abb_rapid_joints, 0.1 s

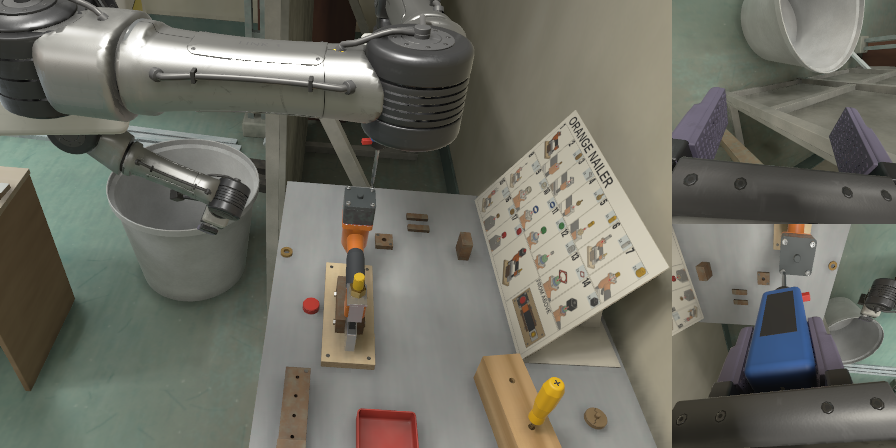R joints 93 19 -95 103 92 -85 -12, 471 -10 430, 0 0 -100, -100 -9 0, 42. L joints -23 -4 -14 91 -44 -97 2, 161 236 -11, -25 65 -72, 38 75 54, 94. Torso joints 535. Base. Camera 236 -800 891, 16 72 -67, 99 -14 8
T_ROB_R: MoveAbsJ [93.1,19.3,-95.3,102.9,92.0,-85.0,-11.7], vmax, fine, tool0;
T_ROB_R: g_MoveTo 41.9;
T_ROB_L: MoveAbsJ [-23.2,-3.7,-13.7,91.0,-43.9,-96.9,1.6], vmax, fine, tool0;
T_ROB_L: g_MoveTo 94.0;
Set_torso [535.1];
Set_base [0.0,0.0,0.0];

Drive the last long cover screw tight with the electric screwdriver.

T_ROB_R: MoveAbsJ [93.1,19.3,-95.3,102.9,91.9,-85.0,-11.7], vmax, fine, tool0;
T_ROB_R: g_MoveTo 32.0;
T_ROB_L: MoveAbsJ [-23.1,-3.7,-13.7,90.9,-43.9,-96.8,1.6], vmax, fine, tool0;
